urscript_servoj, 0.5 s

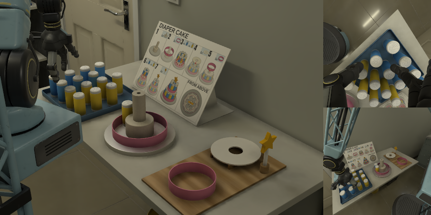R joints -37 41 2 103 -5 33 15, 596 419 139, 6 2 -100, 89 46 6, 69, tips 0 -47 176, 30 124 157, 0 45 178, -30 124 157. Torso joints 595. Base. Camera -499 -827 839, 72 51 -47, 57 -82 0
servoj([-0.6420, 0.7156, 0.0392, 1.8006, -0.0846, 0.5700, 0.2640])
rq_move(139)
set_thumb([0.000, -0.047, 0.176])
set_index([0.030, 0.124, 0.157])
set_middle([0.000, 0.045, 0.178])
set_ring([-0.030, 0.124, 0.157])
set_torso([0.595])
set_base([0.000, 0.000, 0.0000])

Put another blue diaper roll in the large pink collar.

servoj([-0.6427, 0.7579, 0.0362, 1.8057, -0.0875, 0.5202, 0.2658])
rq_move(171)
set_thumb([0.000, -0.037, 0.176])
set_index([0.030, 0.124, 0.158])
set_middle([0.000, 0.034, 0.178])
set_base([0.000, 0.000, -0.0001])
